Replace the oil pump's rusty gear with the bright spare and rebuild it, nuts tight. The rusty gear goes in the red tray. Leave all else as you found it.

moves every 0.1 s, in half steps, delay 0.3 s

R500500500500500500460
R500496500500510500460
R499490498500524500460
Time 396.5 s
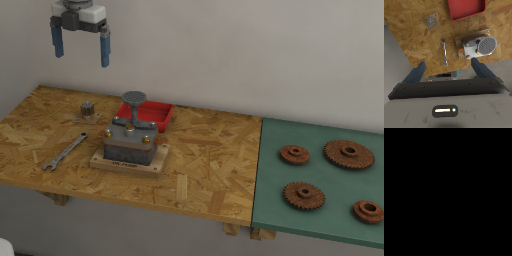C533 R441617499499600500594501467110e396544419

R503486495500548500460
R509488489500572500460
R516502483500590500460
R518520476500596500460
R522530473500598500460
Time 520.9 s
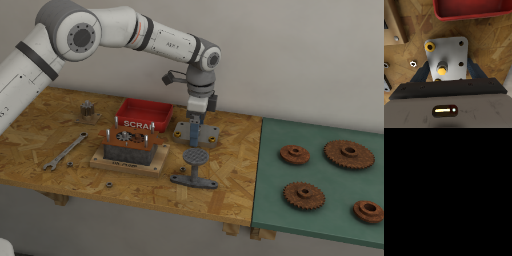C533 R511674512499600499517501599086e447582454

R500498500
R500500500
R500502500
R498504501
R500496500
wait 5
R498500499500500500515
hold
hold
R500500500
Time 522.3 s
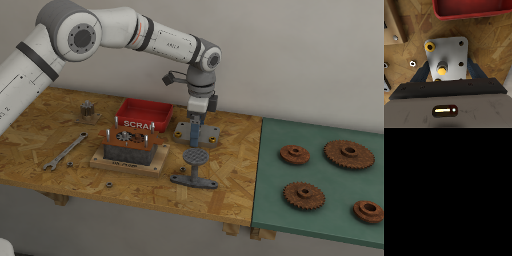C533 R511674512499600499517501599086e447582454

hold
hold
R500492500
R500478500
R500454500
R498428499
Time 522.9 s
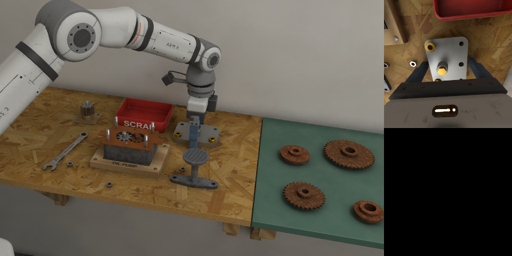C533 R511674512499600499517501599101e447582454

R489414491500512500500
R471420477500534500500
R452438461500560500460
R434456448500582500460
R423470440500594500460
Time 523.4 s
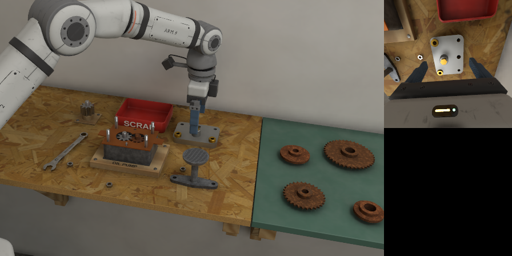C533 R510659511499600500523501597101e442574450

R418476437500598500460
R420476437498598501460
R420476437498598501460
R423482440500596500460
R429492445501588502466
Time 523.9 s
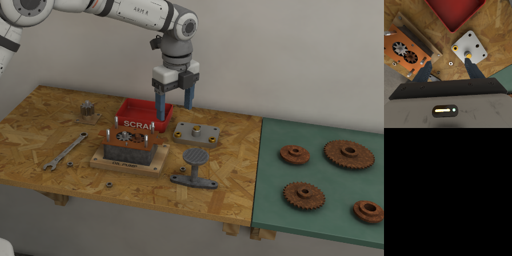C533 R492649497500600500584500554070e425557436

R447508459499568502500
R473524478499536502500
R492526494
R500516500
hold
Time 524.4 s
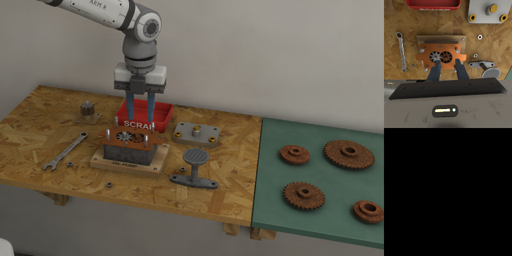C533 R475647484499600500599501484025e413549426

hold
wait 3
R502500501
hold
hold
hold
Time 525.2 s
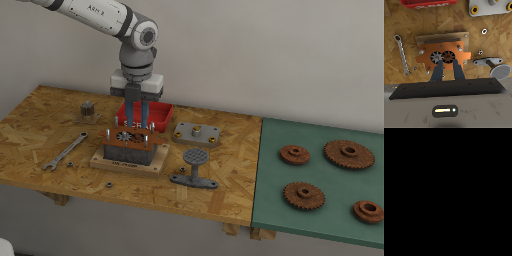C533 R475650484499600500598501483023e414549427

R499516498
R499532498
R500540500
R500534500
R500520500
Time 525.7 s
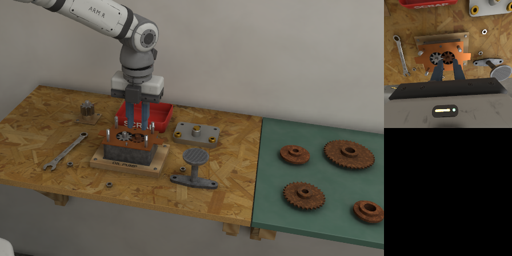C533 R475654484499600500598501483023e415550428

hold
R500502500
R500500500500500500477
hold
hold
hold
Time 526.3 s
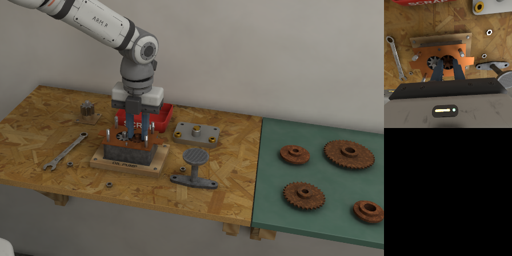C533 R475659484499600500598501483023e417551429

hold
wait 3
R500486500
R500472500
R499456498
R500450500
